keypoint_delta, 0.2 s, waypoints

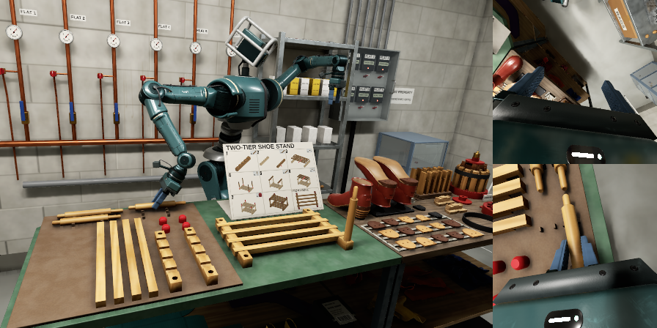R -315 544 1206, -53 82 -21, -38 -1 93, 24. L 480 161 1826, 0 100 0, 52 0 85, 110. Base. Camera 578, 2 28 96, 100 -7 0

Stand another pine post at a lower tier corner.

R508453501497503523514504479 L500500501 B500500500
